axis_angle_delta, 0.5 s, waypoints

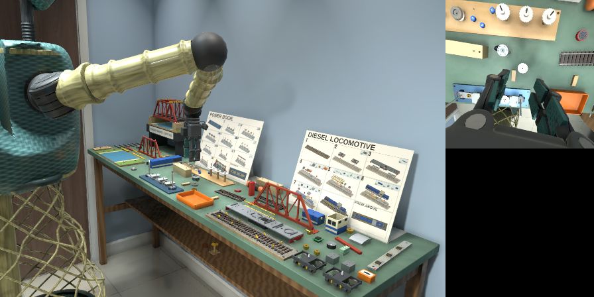R 619 -207 139, -1 1 -100, -23 -97 -1, 50. Base. Camera -260 -1472 529, 62 75 -22, 77 -64 3

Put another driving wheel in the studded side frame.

position: 2.6 -1.4 -5.5; rotation: -0.05 -0.12 -0.99 3.0
base: 0.0 0.0 0.0
